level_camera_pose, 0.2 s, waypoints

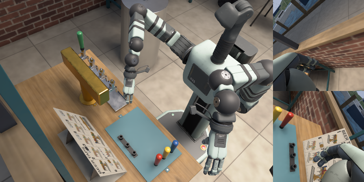R 32 964 647, 1 100 0, -13 0 -99, 44, tips 13 11 104, 20 67 106, 5 68 106, -8 34 55. L 270 695 247, -1 100 -1, 8 1 100, 81, tips 13 10 103, 18 -89 104, 3 -89 105, -11 -90 102. Base. Camera 1237, 5 81 58, 100 -7 0
R508741412501600500487500401044t500500500i500500500m500500500r500500500 L568674312499600499508501600081t500500500i500500500m500500500r500500500 B500500500

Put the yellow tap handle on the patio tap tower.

R516745403501600500490500401044 L568674312499600500508500600081
